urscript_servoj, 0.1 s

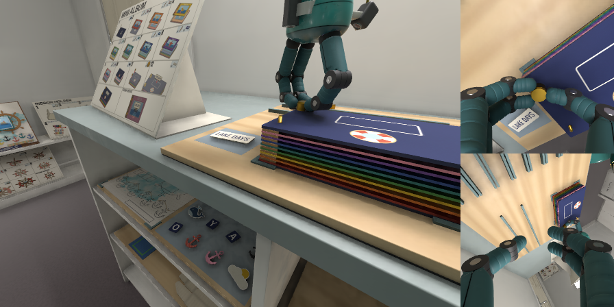R joints 128 94 -86 73 -39 98 56, 517 -361 1016, -6 59 -80, -73 52 44, 27, tips 0 -23 145, 12 22 146, -12 21 146. L joints 132 41 -91 97 -76 78 -72, 478 -18 838, 1 0 -100, -90 -44 -1, 11, tips 0 18 129, 12 -10 131, -12 -10 131. Torso joints 344. Base. Head 13 25. Camera 180 21 897, 88 21 -42, 23 -97 0
servoj([2.2361, 1.6460, -1.5096, 1.2728, -0.6879, 1.7103, 0.9730]) # right
rq_move(200) # right
set_thumb([0.000, -0.023, 0.145]) # right
set_index([0.012, 0.022, 0.146]) # right
set_middle([-0.012, 0.021, 0.146]) # right
servoj([2.2953, 0.7079, -1.5854, 1.6924, -1.3324, 1.3553, -1.2554]) # left
rq_move(233) # left
set_thumb([0.000, 0.018, 0.129]) # left
set_index([0.012, -0.010, 0.131]) # left
set_middle([-0.012, -0.010, 0.131]) # left
set_torso([0.344])
set_base([0.000, 0.000, 0.0000])
set_head([0.2321, 0.4341])

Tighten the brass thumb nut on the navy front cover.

servoj([2.2308, 1.6460, -1.5120, 1.2749, -0.6869, 1.7056, 0.9699]) # right
rq_move(201) # right
set_middle([-0.012, 0.022, 0.146]) # right
servoj([2.2535, 0.7067, -1.5436, 1.6982, -1.3651, 1.3794, -1.7186]) # left
rq_move(255) # left
set_thumb([0.000, 0.010, 0.125]) # left
set_index([0.012, -0.002, 0.127]) # left
set_middle([-0.012, -0.002, 0.128]) # left
set_torso([0.346])
set_base([0.000, 0.000, -0.0002])
